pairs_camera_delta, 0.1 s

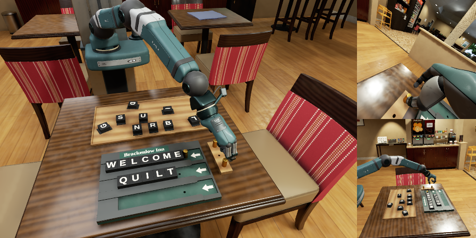R 150 107 671, 20 74 64, 40 53 -75, 16, tips 15 25 124, 16 69 125, 6 43 75. Camera 1328, 1 -78 -62

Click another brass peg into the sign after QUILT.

position x=+0 y=+6 z=+5 rotation rx=+0.0 ry=+0.0 rz=+0.1 grip=+1 thumb thumb_x=+0 thumb_y=+0 thumb_z=+0 index index_x=+0 index_y=+0 index_z=+0 middle middle_x=+0 middle_y=+0 middle_z=+0
